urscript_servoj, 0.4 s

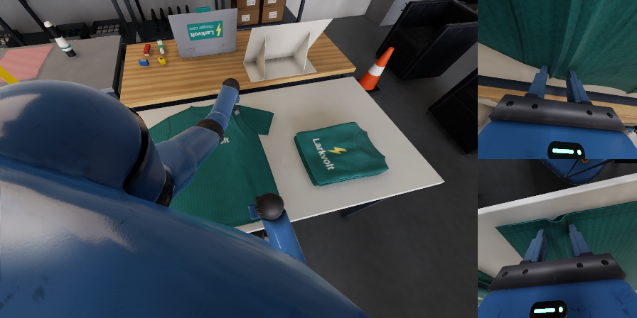R joints -55 -5 120 -2 -104 10, 282 64 16, 13 12 -98, -71 71 0, 45. L joints 20 46 40 -13 -60 29, 715 498 19, 33 34 -88, -71 70 0, 39. Torso joints 640. Base. Head 32 60. Camera 85 34 750, 43 27 -86, 53 -85 0
servoj([-0.9632, -0.0950, 2.0871, -0.0329, -1.8192, 0.1668]) # right
rq_move(133) # right
servoj([0.3540, 0.7963, 0.6954, -0.2320, -1.0514, 0.5076]) # left
rq_move(149) # left
set_torso([0.640])
set_base([0.000, 0.000, 0.0000])
set_head([0.5591, 1.0456])

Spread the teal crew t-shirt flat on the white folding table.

servoj([-0.9632, -0.0964, 2.0783, -0.0342, -1.8107, 0.1663]) # right
rq_move(145) # right
servoj([0.3562, 0.8072, 0.6588, -0.2333, -1.0282, 0.5117]) # left
rq_move(165) # left
set_base([0.000, 0.000, -0.0001])
set_head([0.5570, 1.0461])
